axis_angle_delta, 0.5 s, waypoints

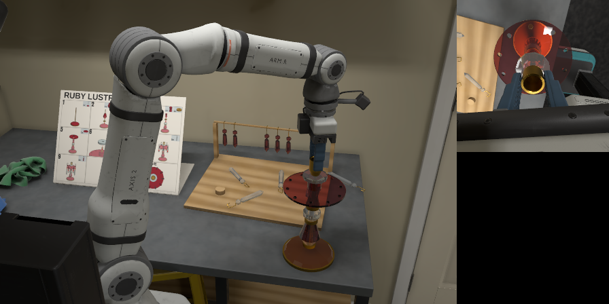R 376 -361 1094, 0 -1 -100, -97 -24 0, 30. Camera -516 -348 1607, 85 18 -49, 20 -98 -2

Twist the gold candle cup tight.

position: 0.0 0.0 0.0; rotation: 0.00 0.01 -1.00 60.6; gripper: 0.0
